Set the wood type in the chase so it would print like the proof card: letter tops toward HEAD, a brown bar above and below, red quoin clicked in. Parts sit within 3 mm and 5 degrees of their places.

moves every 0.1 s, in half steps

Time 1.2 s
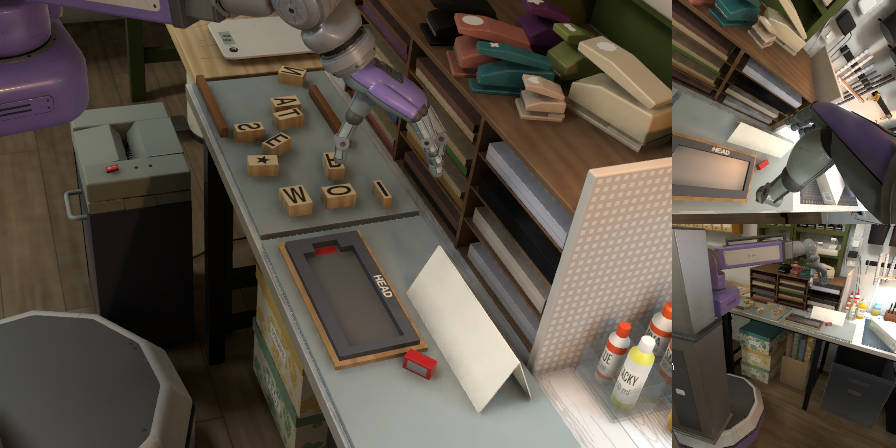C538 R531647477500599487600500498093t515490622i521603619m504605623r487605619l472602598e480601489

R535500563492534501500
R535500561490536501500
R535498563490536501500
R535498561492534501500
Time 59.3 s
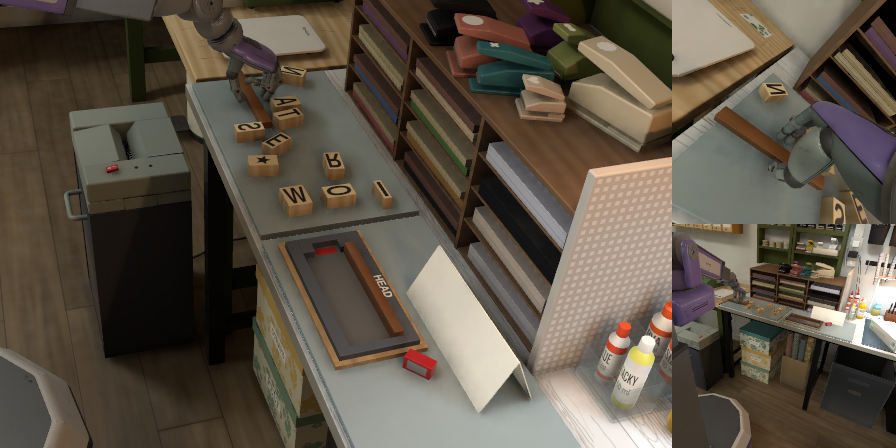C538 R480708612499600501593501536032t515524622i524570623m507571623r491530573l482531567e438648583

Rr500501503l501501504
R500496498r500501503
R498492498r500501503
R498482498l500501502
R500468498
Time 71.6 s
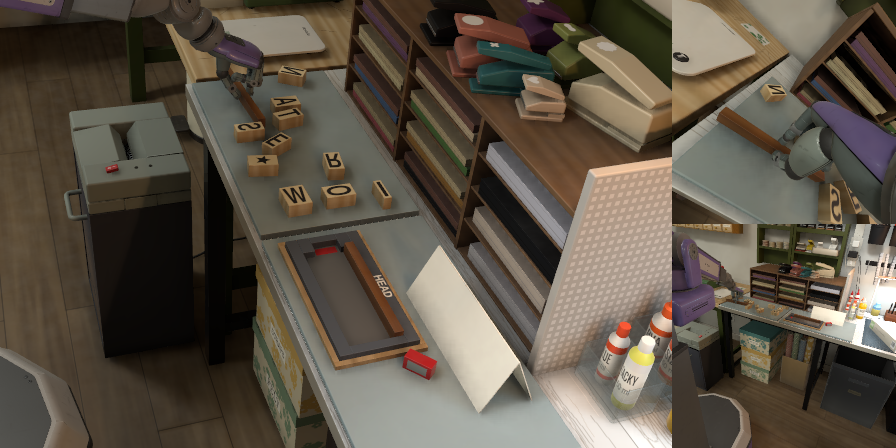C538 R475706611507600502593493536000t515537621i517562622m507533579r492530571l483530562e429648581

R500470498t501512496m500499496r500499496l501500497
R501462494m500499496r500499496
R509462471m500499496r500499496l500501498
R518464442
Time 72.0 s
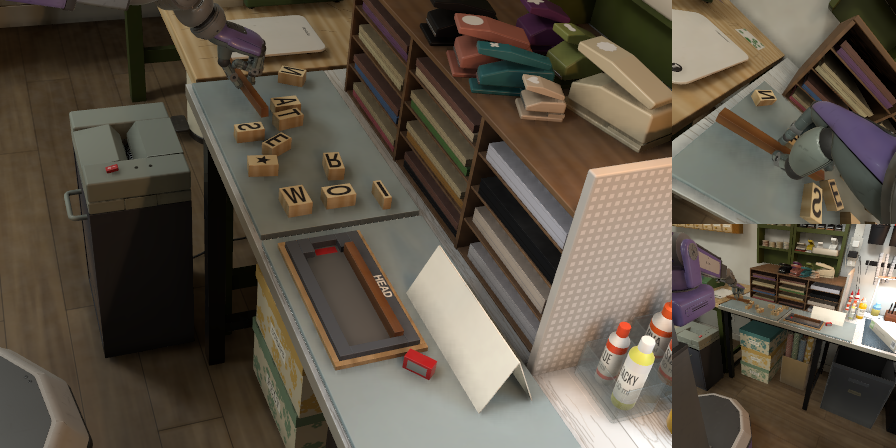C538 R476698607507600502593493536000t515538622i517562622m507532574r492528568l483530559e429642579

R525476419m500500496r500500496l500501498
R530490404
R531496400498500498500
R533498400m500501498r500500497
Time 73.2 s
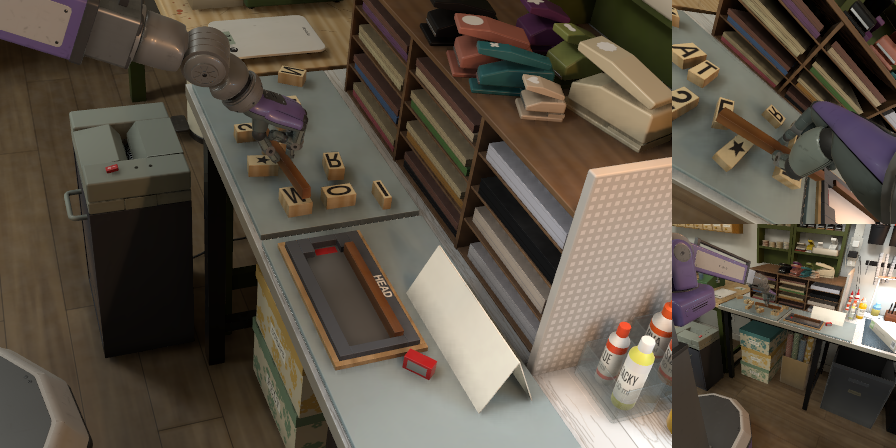C538 R497696543508600501593492536000t515538622i517562622m507533570r492528564l483531557e444639528

R530500402
R531498400
R532498402t503512496i500491498
R532500402498502500500
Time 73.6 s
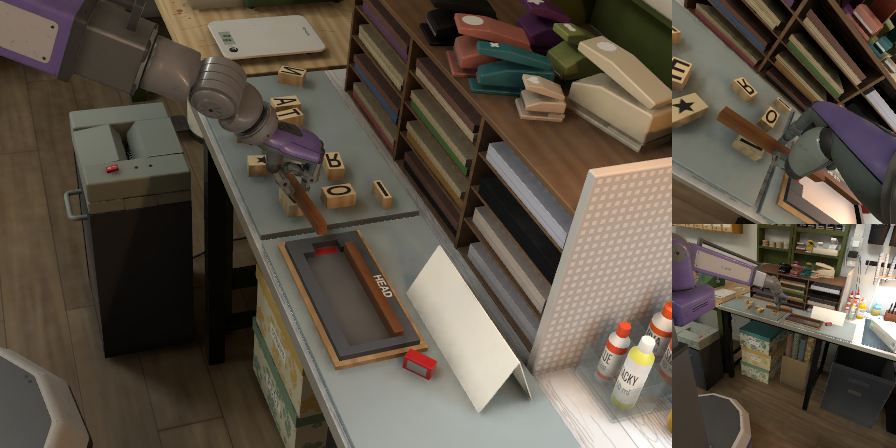C538 R504696521508600500593492536000t516538622i516562622m507533570r492528564l483531557e450640511

R531498400
R531498400
R532498402498500498500
R532500404
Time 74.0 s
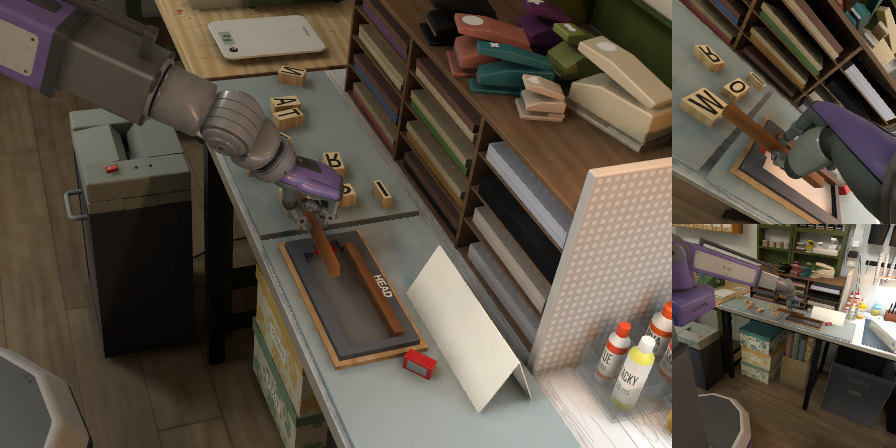C538 R511696499509600499593492535000t517538622i516562622m507533570r492528564l483531557e457640493

R530502402
R530502404496502500500
R526504421t501513495
R518506442
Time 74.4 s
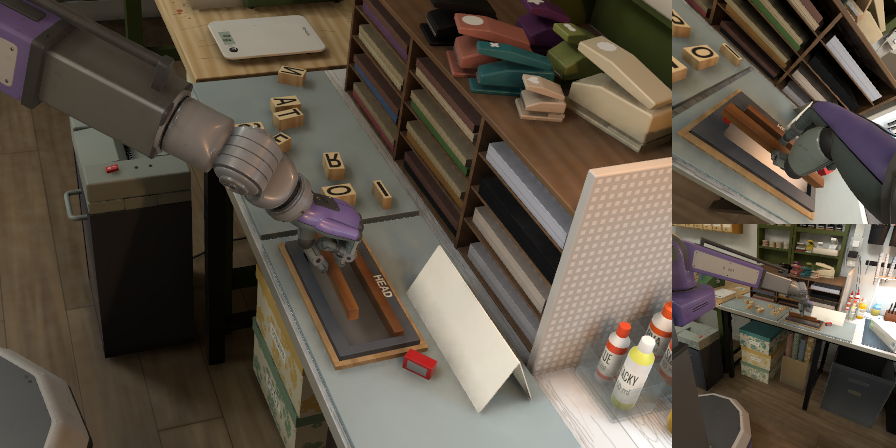C538 R517697481508600498593493535000t517538622i516562622m507533570r492528564l483531557e464641477

R510504467
R505502487
R500500498
R498500500
hold
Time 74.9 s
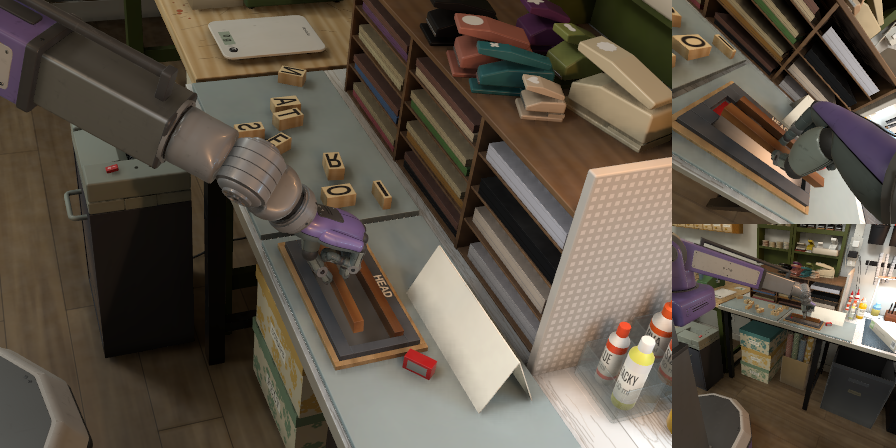C538 R518698477508600497594493535000t517538622i516562622m507533570r492528564l483531557e466642473

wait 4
R498498502
hold
hold
hold
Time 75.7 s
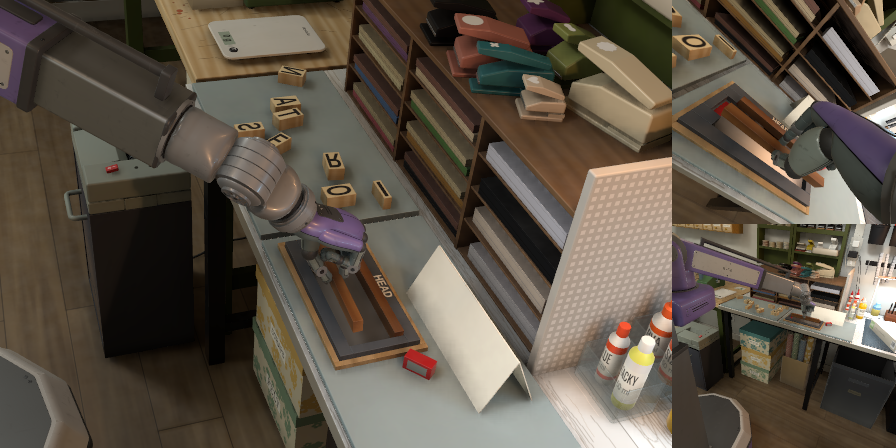C538 R518698478508600497594493535000t517538622i516562622m507533570r492528564l483531557e466642473

Rt500513494
hold
hold
hold
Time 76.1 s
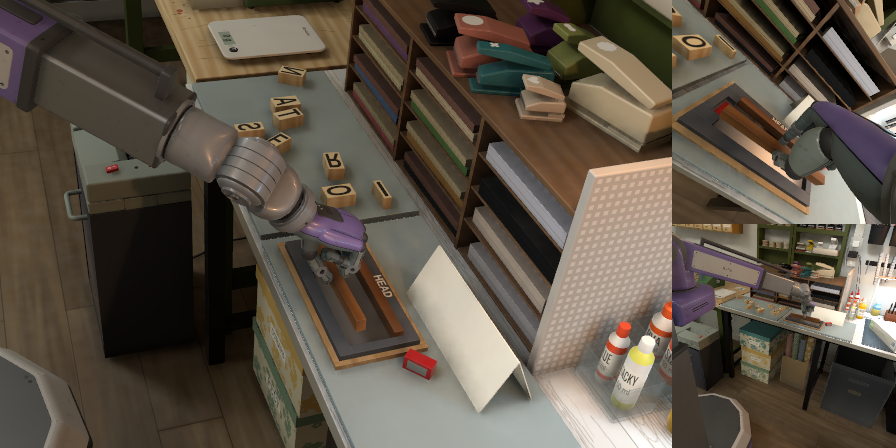C538 R518698478508600497594493535000t516538621i516562622m507533570r492528564l483531557e466642473

hold
R504502496497494510500
R505506489494492519500
R505514491495494513500
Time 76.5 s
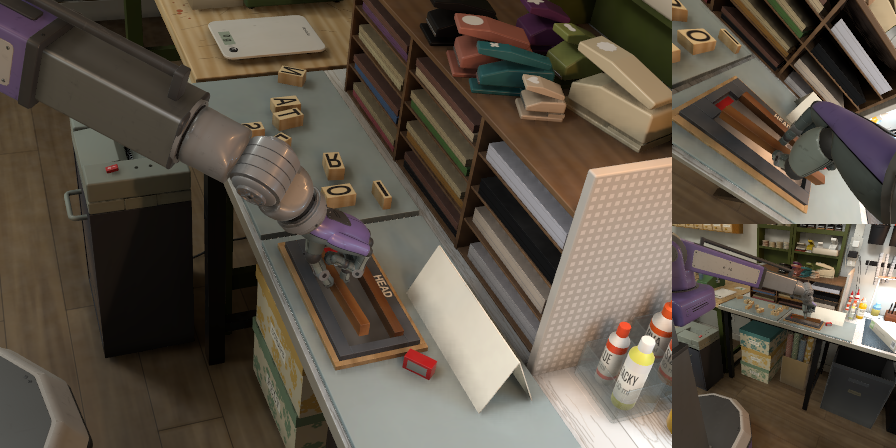C538 R518699476501600495592502538000t516538621i516562622m507533570r492528564l483531557e470641472

R500520496498498504500
R498518500
R498510500
R498504504
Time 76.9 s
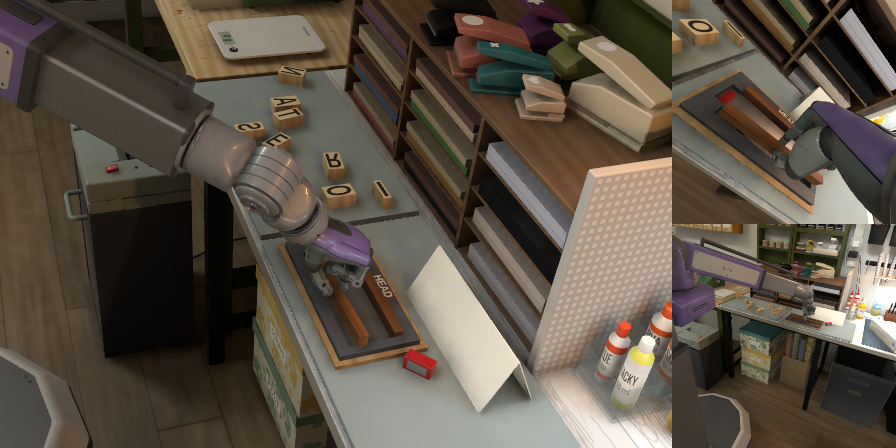C538 R518703476500600495592502539000t516538621i516562622m507533570r492528564l483531557e471644472

R496502504
R496502502504500502500
R500502500506500503500
R500502498506500503500
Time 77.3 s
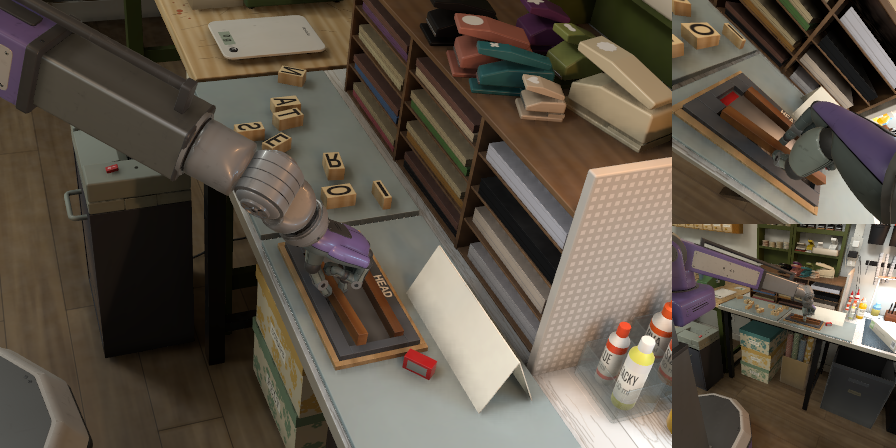C538 R518704476498600498592503539000t515538621i516562622m507533570r492528564l483531557e472645471

R498502496506500501500
R496502496
R494500497
hold
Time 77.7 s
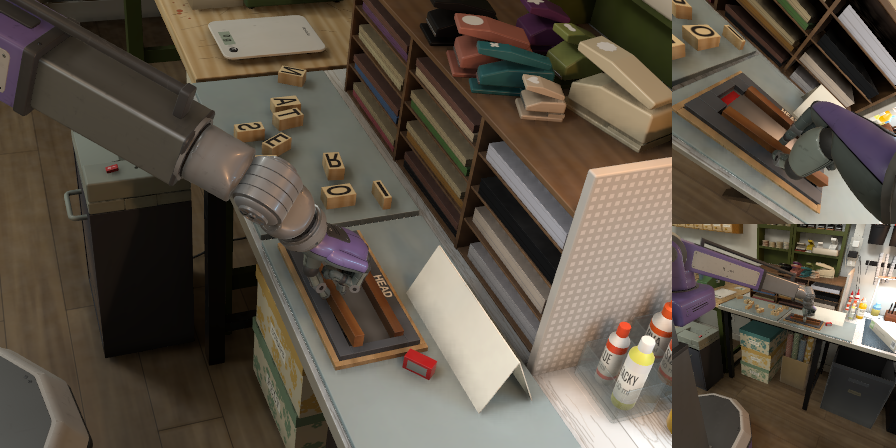C538 R517704476498600500592502539000t516538621i516562622m507533570r492528564l483531557e471646469

hold
hold
R500496502502500496500
R502494504505502489500
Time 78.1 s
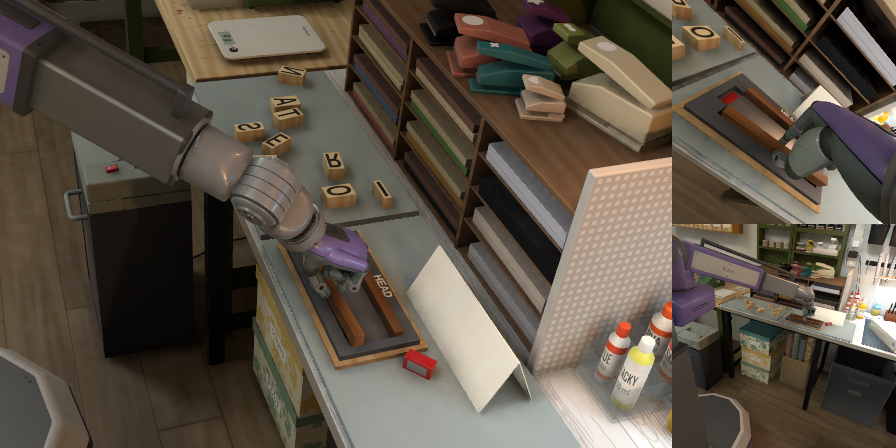C538 R517704476500600501592499538000t516538621i516562622m507533570r492528564l483531557e471646469

R499494508
R497496508
R497500506504500502500
R498502500508500503500
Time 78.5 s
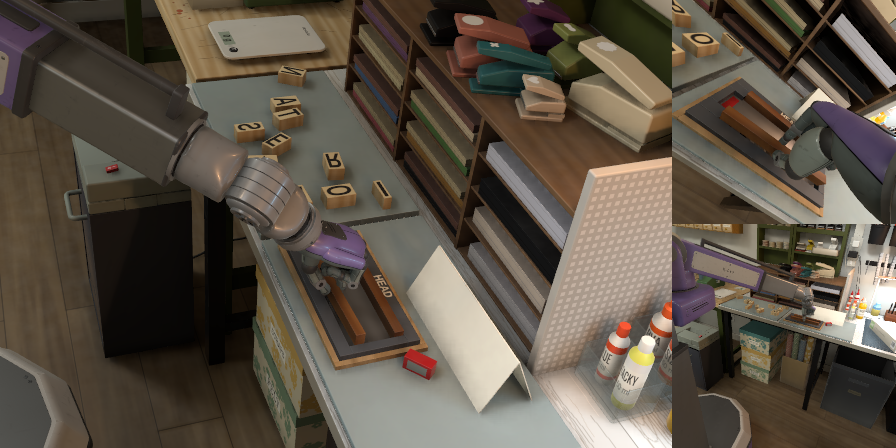C538 R517704477502600504593497538000t515538621i516562622m507533570r492528564l483531557e469646470

R500502498508500503500
R500500498506500501500
R496500498
R494498499
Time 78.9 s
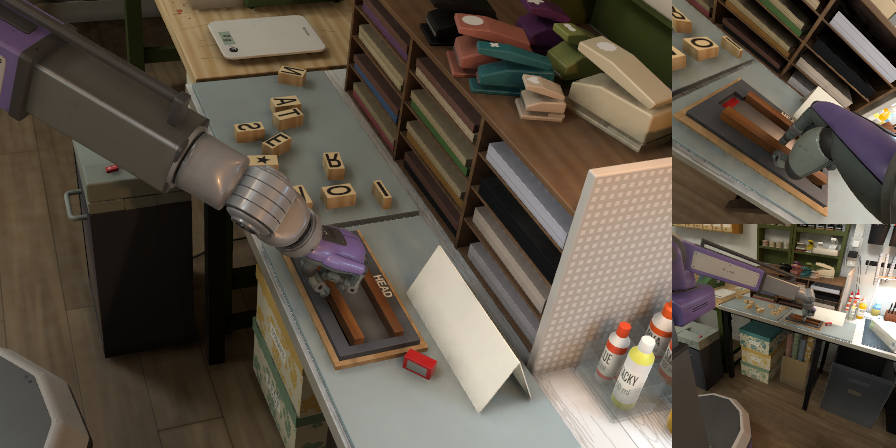C538 R517704477501600508593496538000t515538621i516562622m507533570r492528564l483531557e470647467

hold
R498498500
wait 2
R498498502498502498500
R498498502496504496500
